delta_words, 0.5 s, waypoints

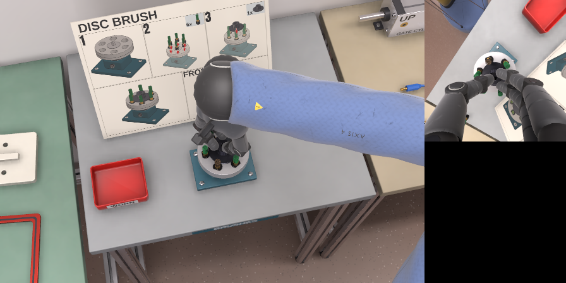R 15 1077 472, 0 100 -1, -75 1 66, 3, tips 0 -14 177, 15 11 178, -15 14 178. Base. Camera 2098, -1 92 40, 100 1 0

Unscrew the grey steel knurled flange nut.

R right 1 down 3 away 1 ccw 54 close 3t500530483i500476488m500476489 B500500500
